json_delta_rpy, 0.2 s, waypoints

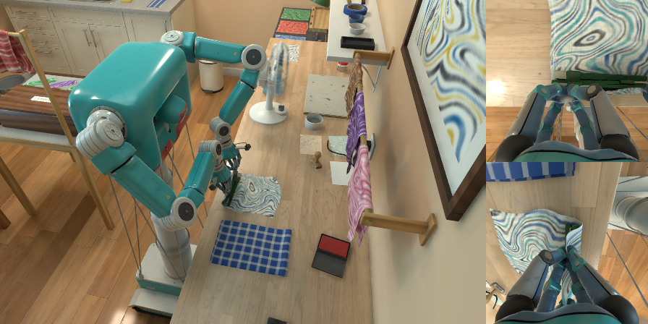R 306 -16 975, 25 1 -97, -69 71 -17, 0, tips 0 -6 125, 7 0 128, 0 7 128, -8 0 128. L 306 117 975, 25 1 -97, 70 -69 17, 4, tips 0 8 122, 7 0 121, 0 -9 121, -7 0 120. Base. Camera 582 -909 2011, -16 71 -69, 98 22 -1

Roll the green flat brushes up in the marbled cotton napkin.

{"right": {"position": {"x": 6.2, "y": 0.3, "z": -2.4}, "rotation": {"roll": -0.3, "pitch": 3.6, "yaw": 0.0}, "thumb": {"thumb_x": 0.0, "thumb_y": 15.1, "thumb_z": -8.3}, "index": {"index_x": -26.8, "index_y": 0.0, "index_z": -14.4}, "middle": {"middle_x": 0.0, "middle_y": -27.4, "middle_z": -14.8}, "ring": {"ring_x": 26.9, "ring_y": 0.0, "ring_z": -15.2}}, "left": {"position": {"x": 8.4, "y": -0.2, "z": -2.4}, "rotation": {"roll": -0.3, "pitch": 3.6, "yaw": 0.0}, "grip": 0.00, "thumb": {"thumb_x": 0.0, "thumb_y": -9.0, "thumb_z": -5.1}, "index": {"index_x": -10.1, "index_y": 0.0, "index_z": -6.2}, "middle": {"middle_x": 0.0, "middle_y": 11.8, "middle_z": -6.4}, "ring": {"ring_x": 11.7, "ring_y": 0.0, "ring_z": -6.9}}, "base": {"forward": 0.2, "left": 0.0, "turn_left": 0.0}}
